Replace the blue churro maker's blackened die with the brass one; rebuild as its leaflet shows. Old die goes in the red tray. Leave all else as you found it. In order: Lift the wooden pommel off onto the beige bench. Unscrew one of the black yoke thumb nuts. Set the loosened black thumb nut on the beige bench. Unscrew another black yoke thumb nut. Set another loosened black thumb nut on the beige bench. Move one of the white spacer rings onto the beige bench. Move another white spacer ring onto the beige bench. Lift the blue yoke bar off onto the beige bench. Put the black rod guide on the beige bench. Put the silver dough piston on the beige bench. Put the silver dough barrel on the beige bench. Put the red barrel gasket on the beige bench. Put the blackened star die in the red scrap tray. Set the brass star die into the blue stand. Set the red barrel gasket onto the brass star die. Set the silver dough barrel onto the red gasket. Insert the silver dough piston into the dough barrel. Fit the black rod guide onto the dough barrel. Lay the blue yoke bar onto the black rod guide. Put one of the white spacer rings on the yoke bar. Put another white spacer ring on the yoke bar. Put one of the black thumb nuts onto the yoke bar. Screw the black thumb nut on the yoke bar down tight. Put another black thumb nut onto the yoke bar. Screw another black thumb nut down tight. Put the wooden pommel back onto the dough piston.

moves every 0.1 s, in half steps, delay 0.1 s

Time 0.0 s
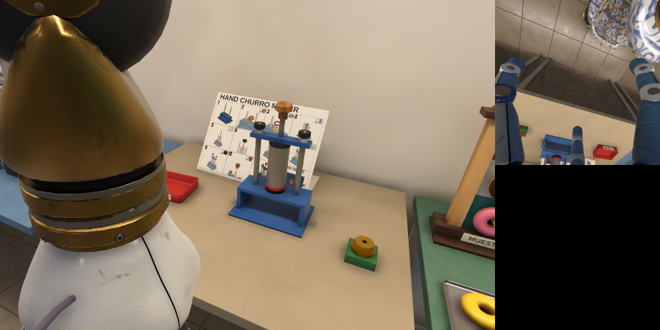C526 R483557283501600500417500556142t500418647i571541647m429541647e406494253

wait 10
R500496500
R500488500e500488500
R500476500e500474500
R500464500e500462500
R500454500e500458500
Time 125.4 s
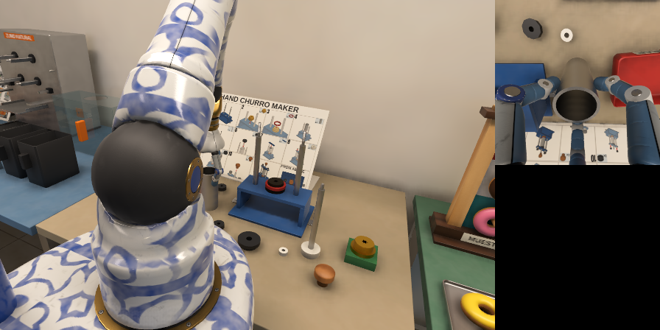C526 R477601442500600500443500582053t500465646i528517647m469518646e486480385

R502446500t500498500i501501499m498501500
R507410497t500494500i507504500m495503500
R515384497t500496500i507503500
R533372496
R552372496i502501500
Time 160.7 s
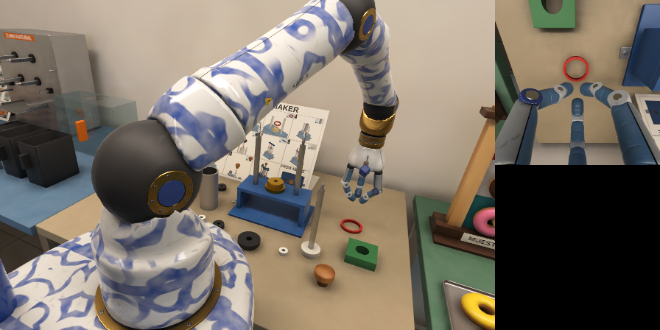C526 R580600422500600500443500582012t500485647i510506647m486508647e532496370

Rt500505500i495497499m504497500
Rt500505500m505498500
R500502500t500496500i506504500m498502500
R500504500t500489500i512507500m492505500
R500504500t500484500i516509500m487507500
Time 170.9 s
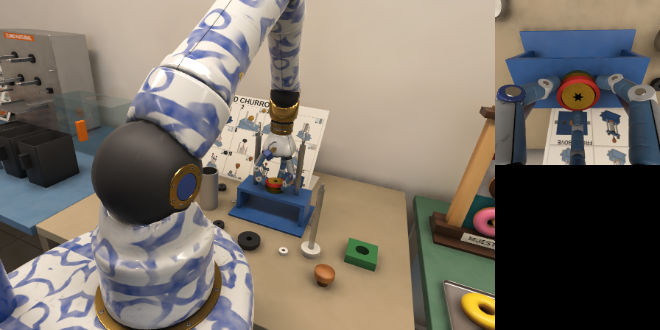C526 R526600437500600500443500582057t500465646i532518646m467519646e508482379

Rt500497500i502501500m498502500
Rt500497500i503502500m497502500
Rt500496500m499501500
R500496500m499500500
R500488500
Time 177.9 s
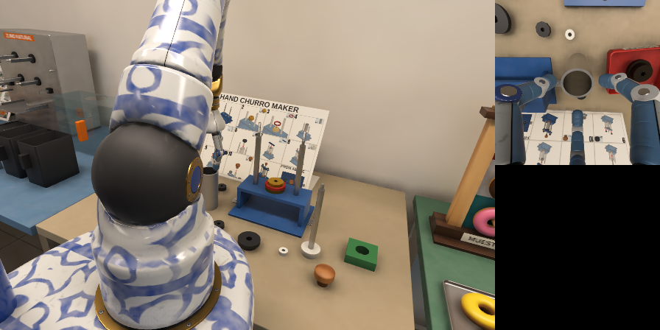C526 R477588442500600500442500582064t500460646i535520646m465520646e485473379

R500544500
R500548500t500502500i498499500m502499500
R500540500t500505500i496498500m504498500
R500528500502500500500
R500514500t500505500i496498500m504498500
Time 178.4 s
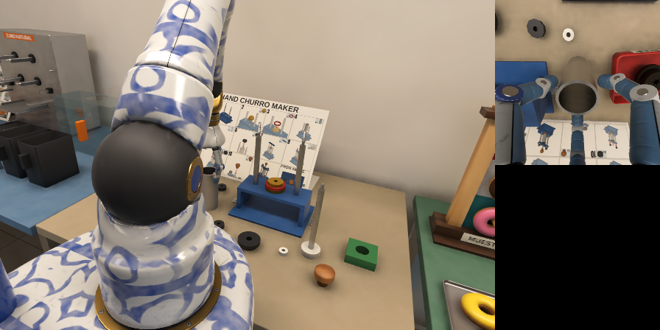C526 R477599442500600499443501582059t500463646i533519646m467519646e485478384

R500504500t500505500i496498500m504498500
R500500500t500502500i496498500m504498500
Rt500499500i496498500m499500500
Rt500511497i488493496m512493496
Rt500528488i468481483m532481483
Rt500542476i455473464m547473464
Rt500543474i453472460m548472460
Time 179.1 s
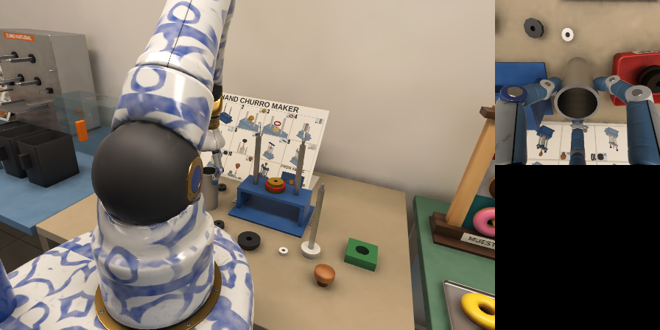C526 R477600442500600500443500582049t500468646i528516646m472517646e485479385

Ri454473461
Rt500541475
Rm547470460
Rt500540476i454472461
hold
hold
R500496500
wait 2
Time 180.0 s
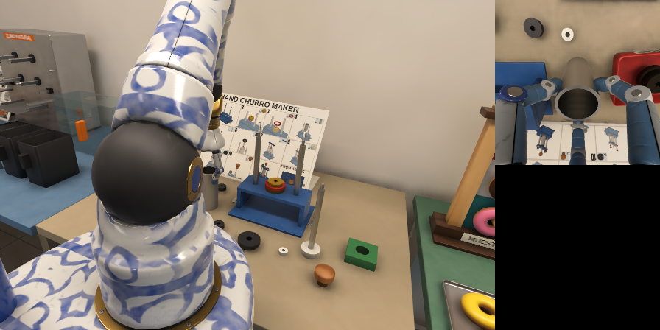C526 R477600442500600500443500582047t500469645i527517646m472518646e485479385

hold
R500472500
R500442498
R502406498
R504378499
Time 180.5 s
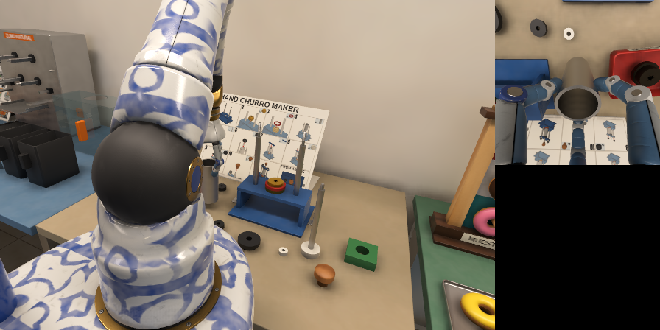C526 R478592442500600500442500582047t500469645i527517646m472518646e485476382

R510364500
R517362497
R529362498
R539362498
R552368496m546469460
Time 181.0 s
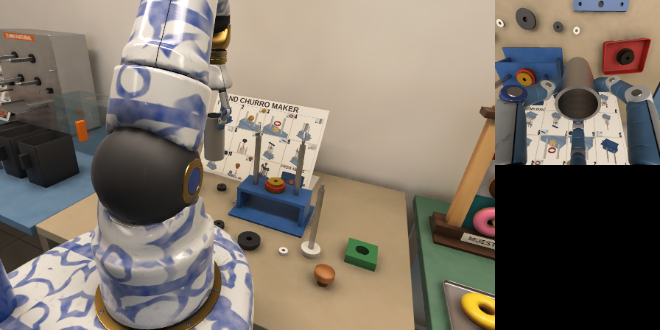C526 R483555442500600501442499582047t500469645i527517646m472518646e485464366

R564374494
R579384493
R593398492
R604430492
R605464492
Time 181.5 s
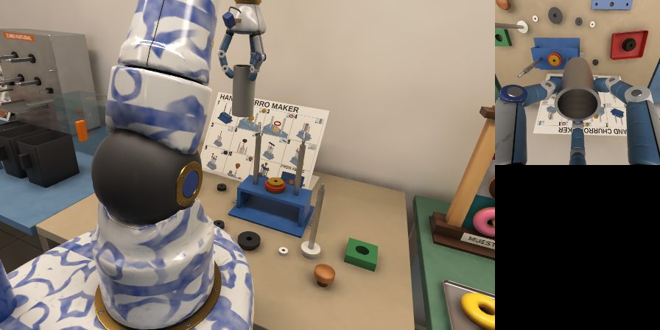C526 R506523439500600501442499582047t500469645i527517645m472517646e489461359

R595508492
R581548492
R560590494
R542618496
R521626496
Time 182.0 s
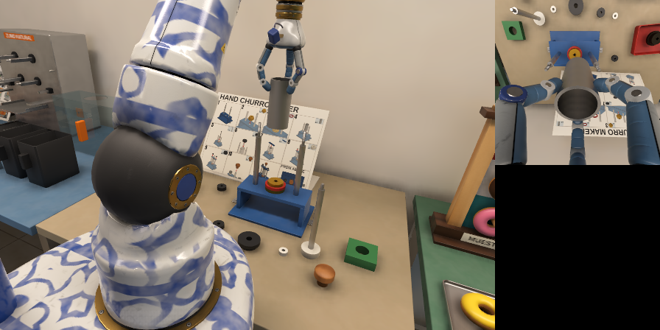C526 R524536438500600500442500582047t500469645i527517645m472517646e496463361

R507622497
R500612498
R498602500
R498576500
R498550500500500500500
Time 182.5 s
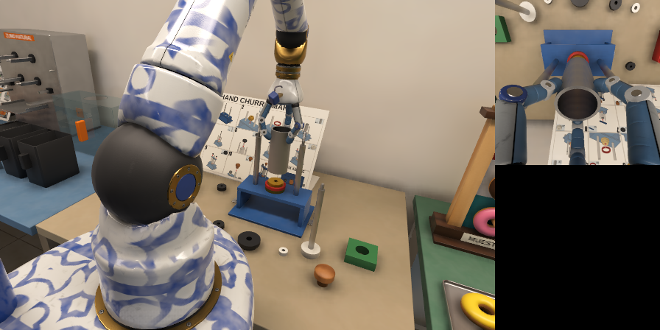C526 R526567437500600500442500582047t500469645i527517645m472517646e501469367

R498524500
hold
hold
hold
R500498498502500500500
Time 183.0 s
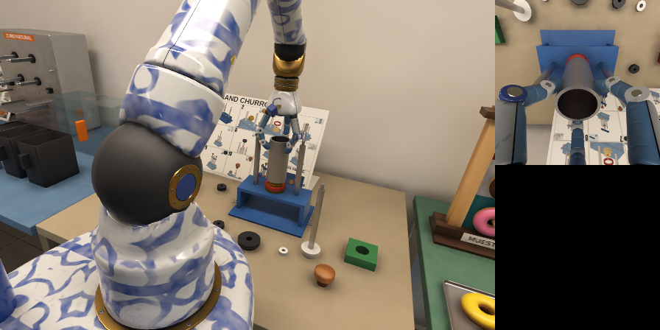C526 R526572437500600500442500582047t500469645i527517645m472517646e502471369

R499498496504500499500
R499500496
R500504498
R500508500
R500510500
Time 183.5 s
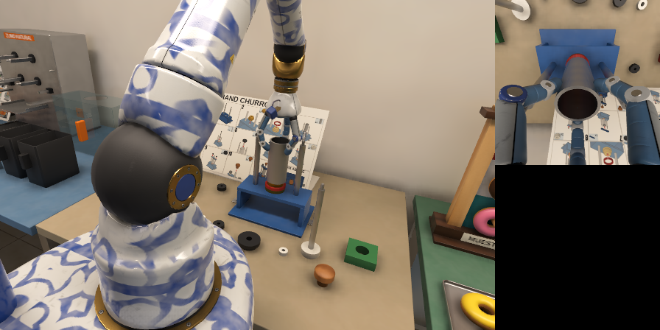C526 R526573437501600502442499582047t500469645i527517645m472517646e502470368

R500508500
R500508500
R500508500t500522491i473483486m528481485
Rt500501500i499500500m501500500
R500500498500502500500t500499500i501500500m499500500
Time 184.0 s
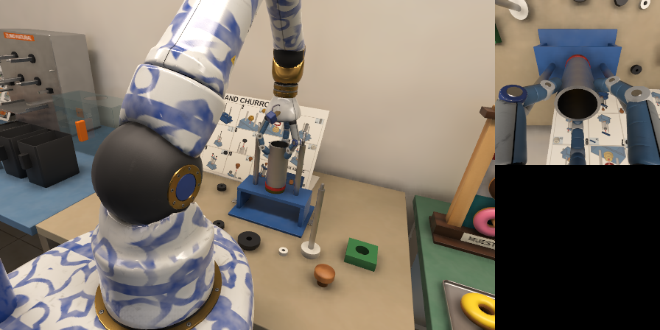C526 R526575437501600502442499582048t500468645i527517646m471517646e502471369

R500500500500500500500t500499500i501501500m499501500
Rt500499500i501500500
Rt500498500i501501500m499501500
Rt500497500i503501500m497501500
Rt500497500
Ri503501500m498501500
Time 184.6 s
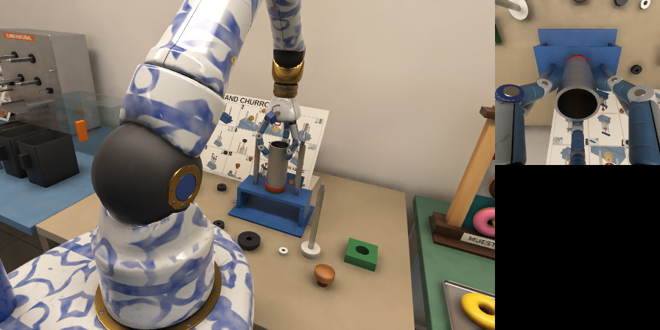C526 R526575437501600502442499582057t500464646i530519646m468519646e502471369

R500494500t500498500
R500474500i502500500
R500446498t500501501i499498501m502499501
R504412493t500508501i493495501m507496501
R509390483t500511500i490494500m510494500
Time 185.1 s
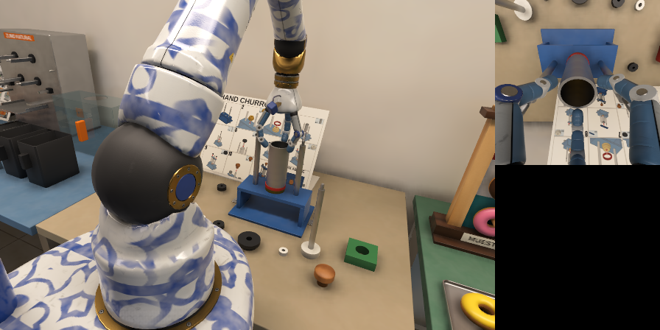C526 R526567437501600502442499582059t500462646i532519647m467519647e501469367

R520400461t500512500i489494500m511493500
R531424435498500502500t500511497i486492495m514491495
R545458407t500501500i499499500m502499500
R553490386t500504499i495497498m506497498
R556524381498500502500t500517493i480488489m521488489
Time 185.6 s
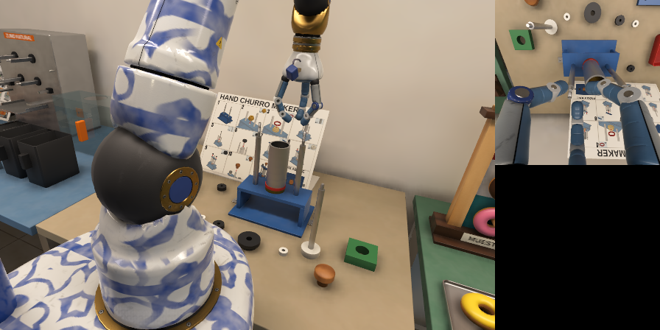C526 R534548420500600502442499582029t500476645i519511645m481511645e497460353

R553548386t500500501i501501501m499501501
R545566407
R532574429496500499500
R518564459
R508546481498500500500
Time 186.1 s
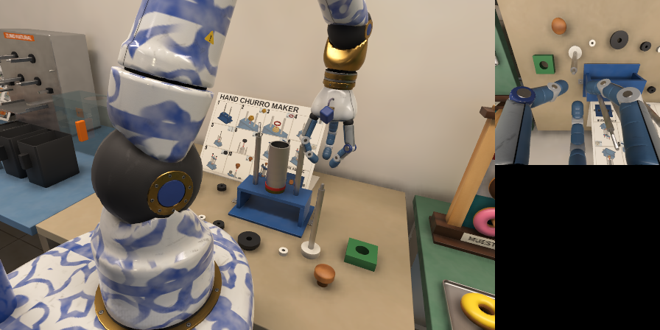C526 R546563395500600500442500582029t500476646i519511646m481511646e498457344

R504524493
hold
hold
hold
R498518502
R498540500
